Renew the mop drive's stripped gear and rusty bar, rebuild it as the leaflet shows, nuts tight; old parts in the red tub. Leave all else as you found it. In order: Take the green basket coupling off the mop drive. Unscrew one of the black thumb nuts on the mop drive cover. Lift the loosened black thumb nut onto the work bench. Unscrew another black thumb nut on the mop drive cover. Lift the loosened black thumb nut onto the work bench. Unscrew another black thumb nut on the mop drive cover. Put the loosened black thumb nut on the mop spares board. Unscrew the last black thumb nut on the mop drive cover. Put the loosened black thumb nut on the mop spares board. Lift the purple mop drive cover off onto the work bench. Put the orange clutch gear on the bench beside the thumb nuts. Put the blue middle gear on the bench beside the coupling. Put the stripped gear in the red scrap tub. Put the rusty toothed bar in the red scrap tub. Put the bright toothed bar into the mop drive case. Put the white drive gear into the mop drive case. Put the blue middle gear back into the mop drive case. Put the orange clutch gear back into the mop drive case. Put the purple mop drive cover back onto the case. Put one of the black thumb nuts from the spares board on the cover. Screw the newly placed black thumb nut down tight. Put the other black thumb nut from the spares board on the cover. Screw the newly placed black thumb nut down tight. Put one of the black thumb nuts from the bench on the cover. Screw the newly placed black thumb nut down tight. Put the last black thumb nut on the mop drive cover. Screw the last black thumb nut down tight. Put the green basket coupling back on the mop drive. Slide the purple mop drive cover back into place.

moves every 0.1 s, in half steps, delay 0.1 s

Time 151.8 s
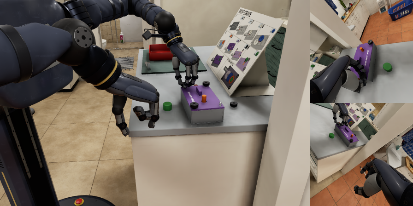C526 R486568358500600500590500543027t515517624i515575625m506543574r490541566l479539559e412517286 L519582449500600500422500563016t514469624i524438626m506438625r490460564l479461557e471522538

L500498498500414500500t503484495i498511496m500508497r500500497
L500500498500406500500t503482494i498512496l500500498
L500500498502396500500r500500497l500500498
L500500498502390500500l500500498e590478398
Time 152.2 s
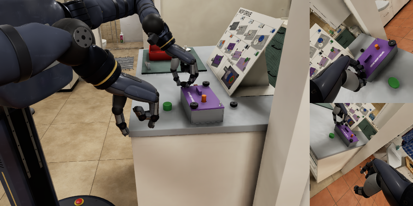C526 R486568358500600500590500543027t515517624i515575625m506543574r490541566l479539559e412517286 L519581449500600499400500500015t515469624i524438626m506439624r491460561l479461554e486519526

L500500498502388500500r500499497l500499498
L500500498502388502500e564478400
L500500498502388502500e548450404
L500498498502406502500r499499499l500499499e530448423
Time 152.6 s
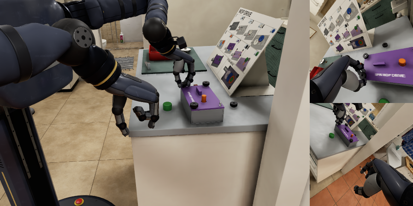C526 R486568358500600500590500543027t515517624i515575625m506543574r490541566l479539559e412517286 L519582449500600499434500425015t515469624i524438626m506438625r491459558l479460552e499513505

L500498498502438502500e514462453
L500500500500460502500
L500498500500466502500r500499499l500499499e505490484
L500500500500468502500
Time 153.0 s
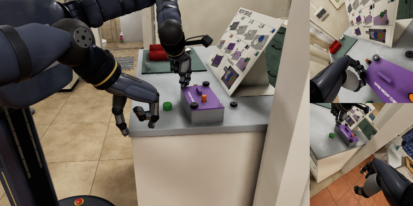C526 R486568358500600500590500543027t515517624i515575625m506543574r490541566l479539559e412517286 L520581449500600500474500404015t515469624i524438626m506438625r490459557l478459551e502508497

L500500500500468500500e502484482
L498500498500470502500e497446462
L498498498500476500500e490426457
L500494500e490450475
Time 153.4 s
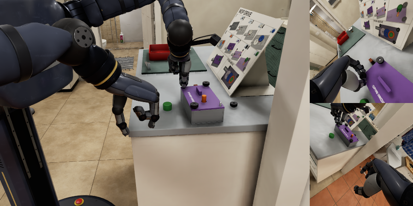C526 R486568358500600500590500543027t515517624i515575625m506543574r490541566l479539559e412517286 L519582449500600500494500400015t515468624i524438626m506438625r490458556l478458551e502503493

L500488500
L500486502
L498486504
L494492504
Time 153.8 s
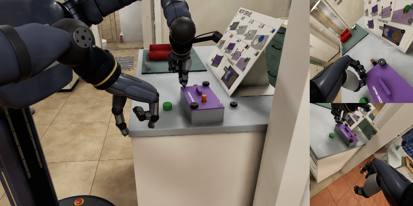C526 R486568358500600500590500543027t515517624i515575625m506543574r490541566l479539559e412517286 L519579449500600500499500400015t515469624i524438626m506439625r490458556l478458551e500495491

L492496505
hold
L498500502
hold
